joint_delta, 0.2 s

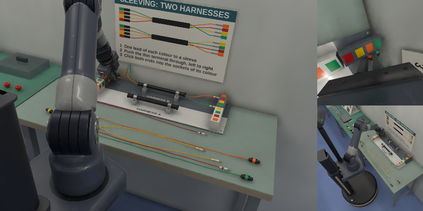R joints -29 51 76 -26 28 134, 625 258 44, 50 4 -86, 86 9 50, 14. Torso joints 456. Base. Camera -381 -429 691, 76 34 -55, 44 -89 6

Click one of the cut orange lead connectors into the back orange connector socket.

R499499501504497496486 B500500500
